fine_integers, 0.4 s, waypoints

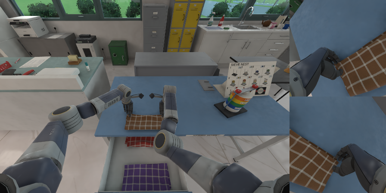R 594 -128 833, -44 0 -90, 90 1 -44, 26, tips 15 26 124, 21 67 125, 4 67 125, -13 68 121, -28 70 109. L 594 109 833, -44 0 -90, -90 0 44, 25, tips 15 -27 124, 21 -67 126, 4 -67 125, -13 -68 121, -27 -69 110. Base. Head 0 44. Camera 117 1 1478, 72 0 -70, 0 -100 0
59429,-12831,83283,-19629,-19736,4525,2570,1473,2638,12449,2081,6710,12522,384,6705,12547,-1263,6793,12149,-2757,6995,10948,59356,10854,83295,19751,-19692,-4571,2534,1486,-2695,12433,2090,-6715,12554,402,-6743,12518,-1265,-6798,12136,-2729,-6941,10966,0,0,0,7,7691

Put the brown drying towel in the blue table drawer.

59531,-12857,83521,-19630,-19735,4528,3338,1468,2260,12450,2082,7060,12523,383,7054,12549,-1264,7156,12150,-2758,7356,10947,59492,10886,83553,19750,-19692,-4571,3370,1479,-2195,12430,2091,-7065,12556,402,-7107,12521,-1265,-7165,12137,-2728,-7380,10965,23,1,0,7,7693
